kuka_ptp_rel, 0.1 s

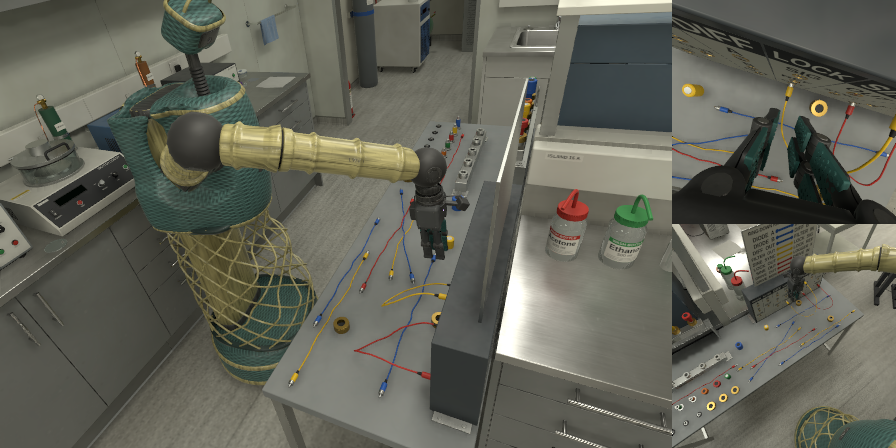R joints 131 40 37 88 -61 -65 37, 848 -355 177, 11 -1 -99, -14 -99 0, 23. Torso joints 614. Camera 915 -1163 875, -30 74 -60, 95 28 -12

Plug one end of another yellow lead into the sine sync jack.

PTP_REL {A1 2.13, A2 0.60, A3 -0.91, A4 3.11, A5 -0.10, A6 -0.23, A7 4.41}
GRIP(45.8)
